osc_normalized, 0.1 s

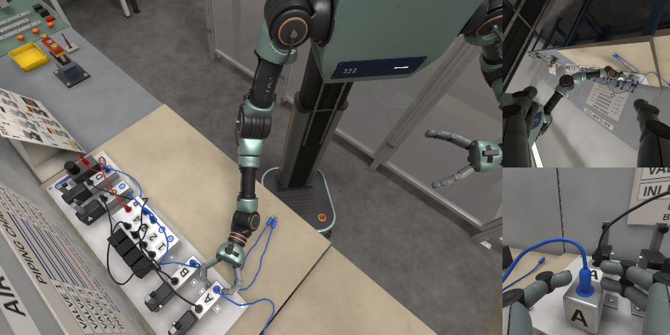R 546 -476 897, 86 -50 -6, -50 -87 6, 34, tips 0 -26 130, 12 25 131, -12 25 131. L 301 188 1131, -23 -91 -35, 93 -10 -36, 126, tips 0 75 145, 12 -74 147, -12 -74 147. Base. Camera 653 -400 1780, -50 8 -86, 12 99 2

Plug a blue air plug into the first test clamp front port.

[0.012, 0.000, 0.033, 0.000, 0.000, 0.000, 0.46, 0.000, 0.000, 0.000, 0.000, 0.000, 0.000, 0.000, 0.000, 0.000, 0.000, 0.000, 0.000, 0.000, 0.000, 0.000, -1.00, 0.000, 0.000, 0.000, 0.000, 0.000, 0.000, 0.000, 0.000, 0.000, 0.000, 0.000, 0.000]
